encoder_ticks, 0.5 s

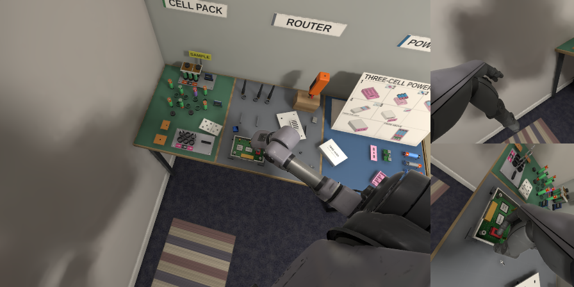R joints -23 22 104 18 -57 -22, 298 -397 42, -18 -27 -95, 89 37 -27, 10, tips 15 27 125, 22 62 124, 5 44 74, -11 40 66, -27 38 59. L joints -63 8 141 -16 -35 49, 196 293 218, 22 -20 -96, -89 -45 -11, 96, tips 15 12 123, 26 -105 124, 5 -106 125, -16 -106 122, -40 -102 103. Torso joints 624. Base. Camera 202 -37 910, 27 -24 -93, -66 -75 0
1783,2296,3229,2257,1405,1800,10,15,27,125,22,62,124,5,44,74,-11,40,66,-27,38,59,1330,2138,3653,1871,1655,2609,96,15,12,123,26,-105,124,5,-106,125,-16,-106,122,-40,-102,103,624,0,0,2048

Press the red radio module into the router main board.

1788,2285,3199,2253,1423,1787,14,15,28,124,22,70,127,5,44,73,-11,40,66,-27,38,59,1326,2140,3654,1868,1657,2613,96,15,12,123,26,-105,124,5,-106,125,-16,-106,122,-40,-102,103,624,0,0,2048
